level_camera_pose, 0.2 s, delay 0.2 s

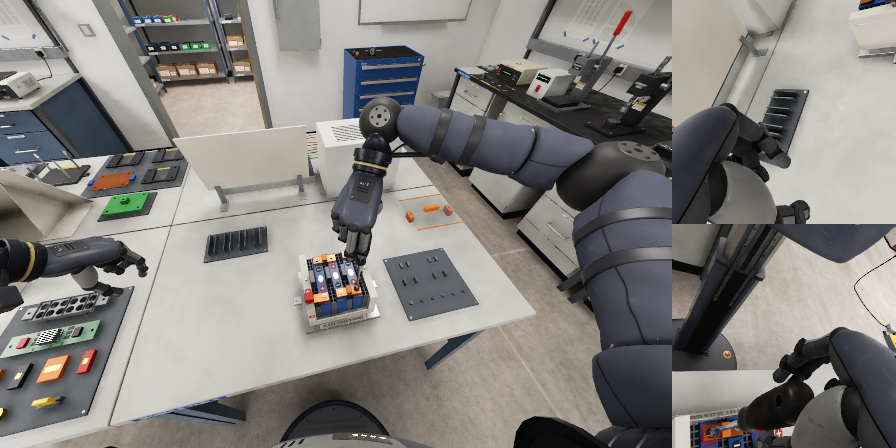R 51 372 286, 0 100 0, -37 0 -93, 45, tips 15 17 124, 24 76 125, 7 77 125, -10 40 66, -22 39 59. L -418 434 239, 0 100 0, -53 0 -85, 19, tips 15 -23 125, 16 -70 125, 6 -43 74, -10 -40 66, -21 -39 59. Base. Camera 677, 0 74 67, 100 0 0
R513593322500600500463500407045t500500500i500500500m500500500r500500500l500500500 L396608310500600500447500415019t500500500i500500500m500500500r500500500l500500500 B500500500

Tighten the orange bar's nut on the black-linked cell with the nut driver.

R513593322501600500463500407045i500499500 Lm500499500
